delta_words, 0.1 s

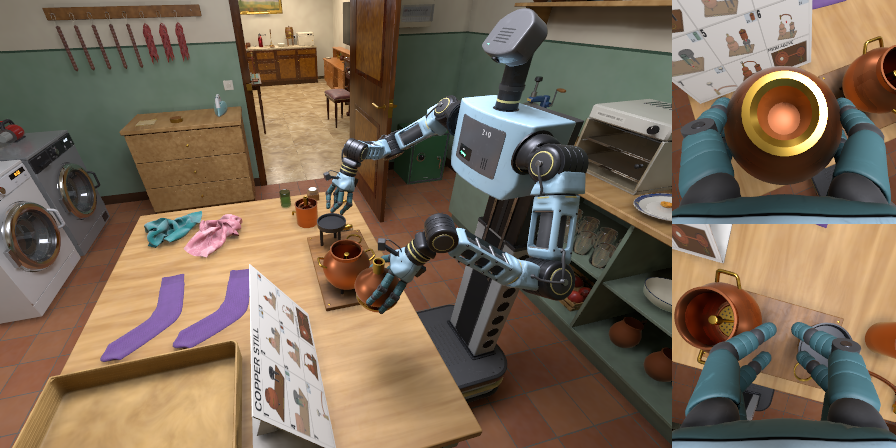R -16 610 992, -34 92 -20, -49 0 87, 14, tips 19 -15 131, 19 15 131, -19 22 131, -19 -23 131. L 97 597 583, -57 82 9, 15 0 99, 107, tips 19 61 132, 19 -62 132, -19 -65 131, -19 63 131. Base. Camera 867, -1 57 82, 100 2 0

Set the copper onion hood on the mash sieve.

R left 1 tipaway 0 open 1t500499500i500500500m500500500r500500500 L up 1 close 15t499476504i500540503m500539505r500461504 B495440519
